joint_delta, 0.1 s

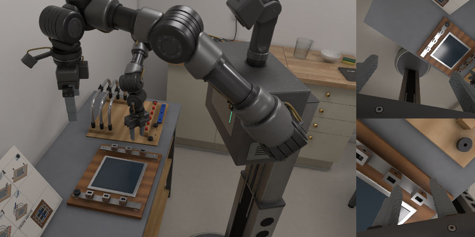R joints 86 50 -124 118 -57 -19 32, 387 -344 112, 0 0 -100, -86 -52 0, 42. L joints 135 -13 -147 48 -82 75 130, 594 98 594, 0 0 -100, 0 -100 0, 110. Torso joints 924. Base. Camera 502 821 1054, -21 -79 -58, -98 21 7

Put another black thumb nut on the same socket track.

R458589505519520463243500 L501499497500502503500500 B500500500
